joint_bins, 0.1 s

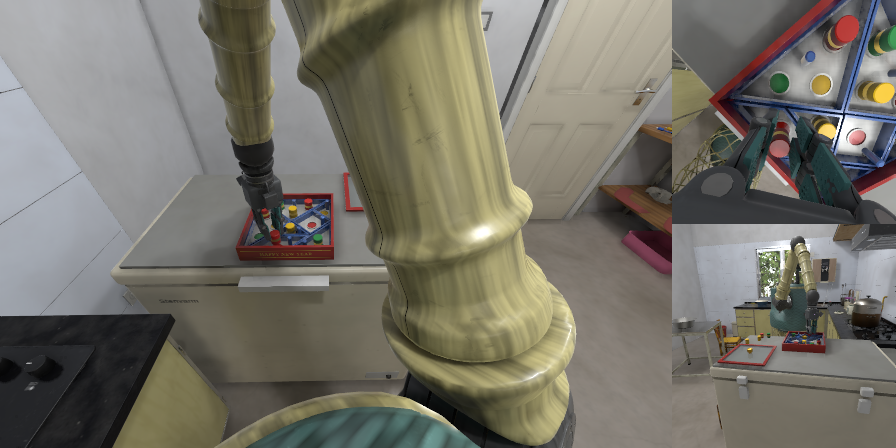R joints 156 -4 -10 121 14 -36 -13, 617 -281 936, 0 0 -100, -10 -99 0, 25. Torso joints 528. Base. Head -43 40. Camera 113 -58 1387, 57 -52 -64, -68 -74 0

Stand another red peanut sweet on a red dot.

126 128 128 128 128 130 128 51 128 128 128 128 128 128
